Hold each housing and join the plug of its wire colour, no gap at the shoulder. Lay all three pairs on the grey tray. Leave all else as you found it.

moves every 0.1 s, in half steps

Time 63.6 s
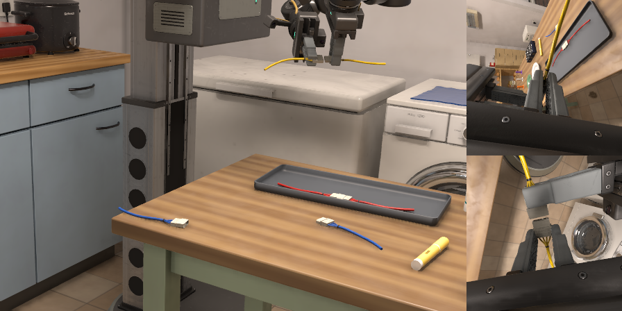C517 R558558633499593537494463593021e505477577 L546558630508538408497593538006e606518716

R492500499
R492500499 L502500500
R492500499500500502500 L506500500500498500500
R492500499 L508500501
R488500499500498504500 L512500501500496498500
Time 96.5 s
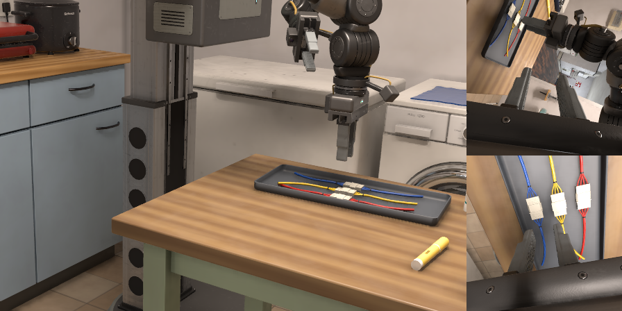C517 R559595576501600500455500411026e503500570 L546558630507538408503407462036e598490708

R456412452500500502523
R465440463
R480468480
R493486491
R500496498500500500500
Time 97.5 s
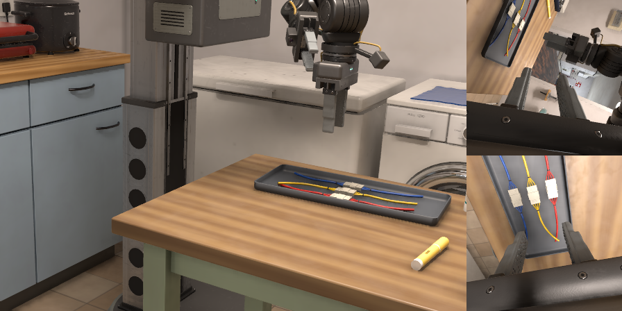C517 R551581569500600500455500411049e494492567 L546558630507538408503407462036e598490708

hold
hold
hold
hold
hold
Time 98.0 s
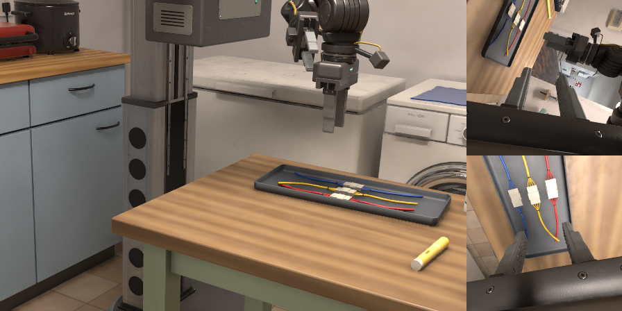C517 R551581569500600500455500411049e494492567 L546558630507538408503407462036e598490708

done
